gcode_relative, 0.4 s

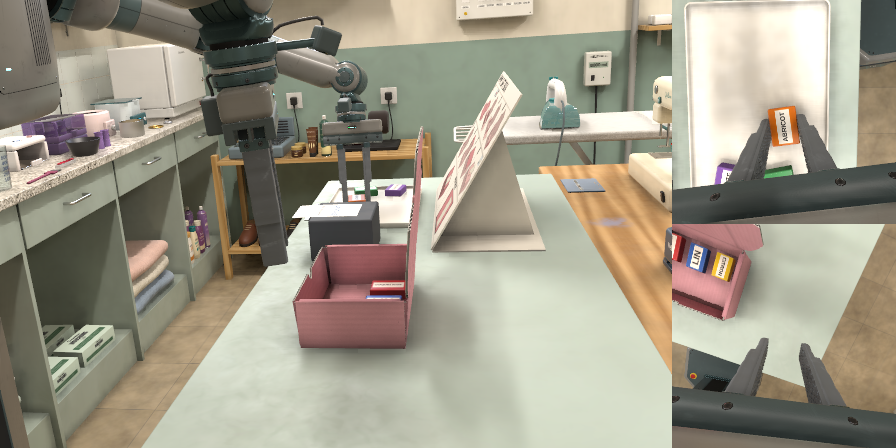R 498 -321 184, 7 0 -100, 8 -100 0, 45. L 580 474 20, 0 -24 -97, -100 0 0, 37. Base. Camera 590 -998 406, -4 96 -29, 100 2 -7

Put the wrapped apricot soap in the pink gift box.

T2 G91 G1 X-0.5 Y0.1 Z19.0 A0.0 B0.0 C0.0 S25.8
